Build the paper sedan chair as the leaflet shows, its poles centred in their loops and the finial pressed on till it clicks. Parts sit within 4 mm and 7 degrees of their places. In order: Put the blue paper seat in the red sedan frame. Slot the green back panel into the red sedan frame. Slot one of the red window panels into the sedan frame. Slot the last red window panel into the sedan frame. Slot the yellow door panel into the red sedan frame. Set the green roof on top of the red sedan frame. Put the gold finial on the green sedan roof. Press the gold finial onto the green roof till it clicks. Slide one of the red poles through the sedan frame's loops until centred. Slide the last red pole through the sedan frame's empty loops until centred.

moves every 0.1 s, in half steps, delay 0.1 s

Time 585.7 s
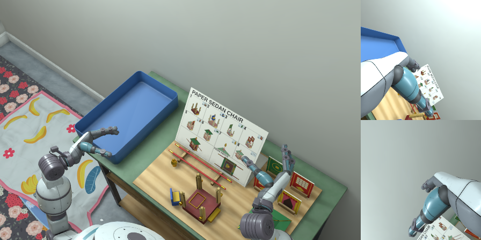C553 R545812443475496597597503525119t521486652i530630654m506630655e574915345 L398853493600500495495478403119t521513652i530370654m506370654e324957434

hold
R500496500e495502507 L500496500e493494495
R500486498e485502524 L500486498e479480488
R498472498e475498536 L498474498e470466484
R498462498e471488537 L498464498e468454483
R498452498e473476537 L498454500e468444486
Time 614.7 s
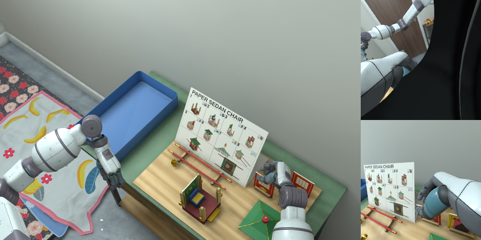C553 R554890468445573540559500581020t522537653i530578655m506578654e547871313 L393884465487598482429503570040t522472653i530412654m506412655e293855438

R512526499
hold
hold
R500500498
hold
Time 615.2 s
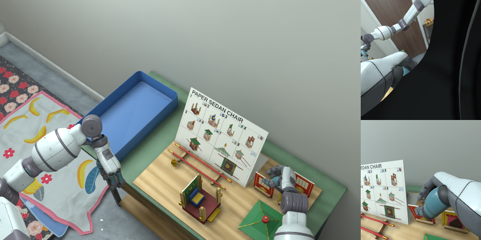C553 R558895468448573545565500576020t522537653i530578655m506578654e547872311 L393884465487598482429503570040t522472653i530412654m506412655e293855438

hold
R500516502500502500500
R501532504
R497542505
R493538508t500502500i500497500m500498500
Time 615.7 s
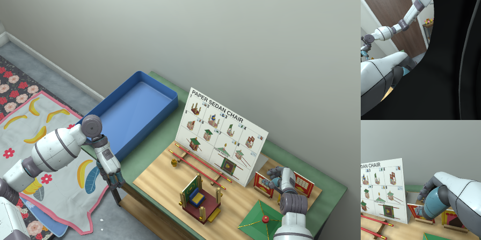C553 R558898468449573545566500575020t522537653i530578655m506578654e546874311 L393884465487598482429503570040t522472653i530412654m506412655e293855438

R492534508t500506500i500494500m500495500
R492526508i500494500
R495514503t500505500i500494500m500495500
Rt500505500i500494500m500495500
Rt500505500i500494500m500495500
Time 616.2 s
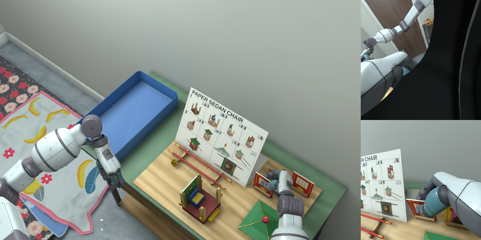C553 R556905470449573545566500575009t522543653i530572655m506573654e544877312 L393884465487598482429503570040t522472653i530412654m506412655e293855438

Rt500505500i500494500m500495500
Rt499500500i500498499m500495500
Rt500504498i500496498m500500499
R500496502t501509497i500495498m500500499
R500474502t501512496i500494498m501499499
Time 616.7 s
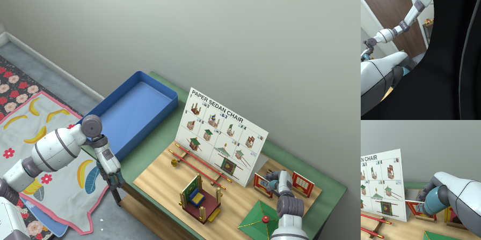C553 R557905469449573545566500575001t521545654i530566655m505567655e544877312 L393884465487598482429503570040t522472653i530412654m506412655e293855438

R494446501t501510497m501498499
R471426498t501510497i500492497m500497499e517470494
R441420494498500500500
R419424495
R409434495
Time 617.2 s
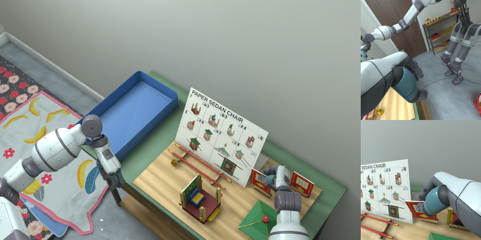C553 R551892469449573545566500575000t522547653i530566655m506568655e547872311 L393884465487598482429503570040t522472653i530412654m506412655e293855438

R405440494
R405442494
R403444495
R401446495e498490519
R398446494
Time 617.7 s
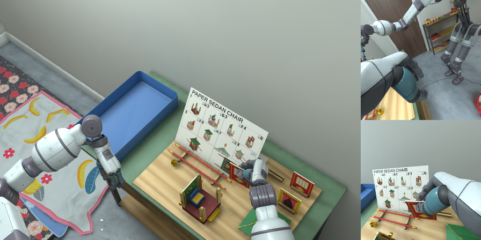C553 R527876468449573545567500575000t522547653i531566655m505568655e547871312 L393884465487598482429503570040t522472653i530412654m506412655e293855438

R401448495
R407458496
R417466496
R434482496
R450496497e495502513
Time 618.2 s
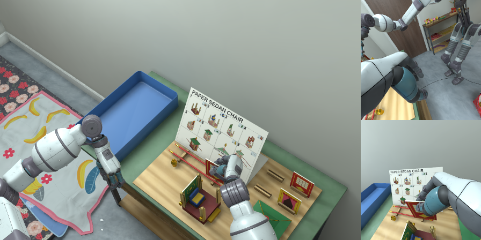C553 R503864466449573545567500575000t522547653i531566655m505568655e545870319 L393884465487598482429503570040t522472653i530412654m506412655e293855438

R475504497
R492502500
hold
hold
R500502500
